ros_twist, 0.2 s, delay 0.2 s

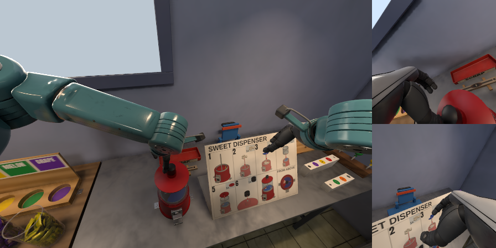R 449 -270 313, 29 29 -91, 70 -72 0, 29, tips 16 17 124, 15 78 126, 7 44 74. L 445 84 241, -1 0 -100, -81 -59 1, 57, tips 3 -7 123, 21 -79 125, 4 -79 125. Base. Camera 156 1 599, 82 0 -58, 0 -100 0

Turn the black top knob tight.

right_twist: {linear: {x: 0.000, y: 0.000, z: 0.000}, angular: {x: 0.00, y: 0.00, z: 0.00}}
right_gripper: {position: 0.029}
right_thumb: {thumb_x: 0.000, thumb_y: 0.000, thumb_z: 0.000}
right_index: {index_x: 0.000, index_y: 0.000, index_z: 0.000}
right_middle: {middle_x: 0.000, middle_y: 0.000, middle_z: 0.000}
left_twist: {linear: {x: -0.008, y: -0.041, z: -0.002}, angular: {x: 0.00, y: 0.00, z: 0.00}}
left_gripper: {position: 0.042}
left_thumb: {thumb_x: 0.010, thumb_y: -0.003, thumb_z: 0.001}
left_index: {index_x: 0.000, index_y: 0.000, index_z: 0.000}
left_middle: {middle_x: 0.000, middle_y: 0.000, middle_z: 0.000}
cmd_vel: {linear: {x: 0.000, y: 0.000}, angular: {z: 0.00}}
